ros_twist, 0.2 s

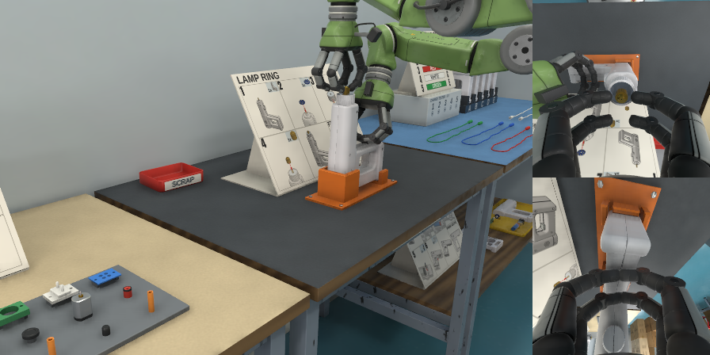R 546 -124 113, 1 42 -91, -100 0 -1, 0, tips 18 -7 129, 18 4 129, -18 5 131, -18 -6 131. L 580 -47 239, -1 0 -100, 21 98 0, 22, tips 19 19 130, 18 -19 131, -18 -19 130, -18 19 130. Base. Camera 143 960 399, 50 -81 -31, -85 -53 1

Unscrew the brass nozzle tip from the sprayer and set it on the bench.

right_twist: {linear: {x: 0.000, y: 0.000, z: 0.000}, angular: {x: 0.00, y: 0.00, z: 0.00}}
right_gripper: {position: 0.000}
right_thumb: {thumb_x: 0.000, thumb_y: 0.000, thumb_z: 0.000}
right_index: {index_x: 0.000, index_y: 0.000, index_z: 0.000}
right_middle: {middle_x: 0.000, middle_y: 0.000, middle_z: 0.000}
right_ring: {ring_x: 0.000, ring_y: 0.000, ring_z: 0.000}
left_twist: {linear: {x: -0.020, y: -0.032, z: 0.002}, angular: {x: -0.02, y: 0.00, z: -2.17}}
left_gripper: {position: 0.022}
left_thumb: {thumb_x: 0.000, thumb_y: 0.000, thumb_z: 0.000}
left_index: {index_x: 0.000, index_y: 0.000, index_z: 0.000}
left_middle: {middle_x: 0.000, middle_y: 0.000, middle_z: 0.000}
left_ring: {ring_x: 0.000, ring_y: 0.000, ring_z: 0.000}
cmd_vel: {linear: {x: 0.000, y: 0.000}, angular: {z: 0.00}}
